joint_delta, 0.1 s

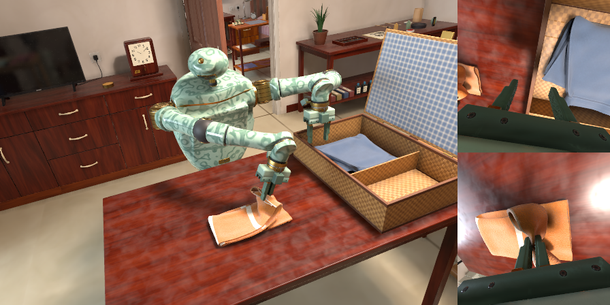R joints 114 -15 -108 39 139 -124 95, 619 0 855, 1 -37 -93, 1 93 -37, 7. L joints 122 64 -86 112 140 -117 85, 507 296 956, 11 -8 -99, 8 99 -8, 60. Torso joints 172. Base. Camera 1447 -386 1596, -82 26 -51, 36 93 -10

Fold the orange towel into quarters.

R499496499491504494501497 L500500500500500500499500 B500500500
